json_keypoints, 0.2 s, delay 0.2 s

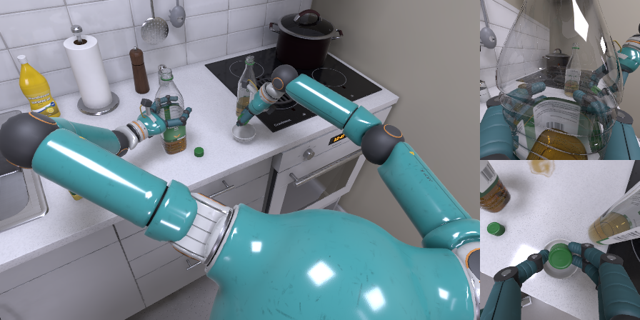R 564 259 83, 23 46 -86, 94 -32 8, 28, tips 0 -24 146, 12 20 146, -12 23 147. L 493 444 138, 89 -46 -1, -46 -89 0, 39, tips 0 28 144, 12 -30 145, -12 -26 144. Camera -249 137 736, 69 10 -72, 21 -97 7
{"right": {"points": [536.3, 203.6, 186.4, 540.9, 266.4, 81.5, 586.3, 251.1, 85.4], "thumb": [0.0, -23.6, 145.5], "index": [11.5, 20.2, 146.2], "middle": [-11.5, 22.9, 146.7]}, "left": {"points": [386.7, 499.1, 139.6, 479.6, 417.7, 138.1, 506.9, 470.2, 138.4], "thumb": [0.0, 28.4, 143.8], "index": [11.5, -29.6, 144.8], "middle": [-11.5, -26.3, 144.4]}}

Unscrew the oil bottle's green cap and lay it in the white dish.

{"right": {"points": [537.2, 201.2, 148.8, 549.3, 261.7, 44.6, 580.1, 251.4, 47.3], "thumb": [0.0, -14.3, 142.6], "index": [11.5, 15.0, 144.5], "middle": [-11.5, 12.9, 143.7]}, "left": {"points": [386.3, 499.0, 139.6, 477.7, 414.7, 137.8, 508.0, 473.1, 138.1], "thumb": [0.0, 32.2, 144.1], "index": [11.5, -33.9, 144.8], "middle": [-11.5, -30.0, 144.6]}}
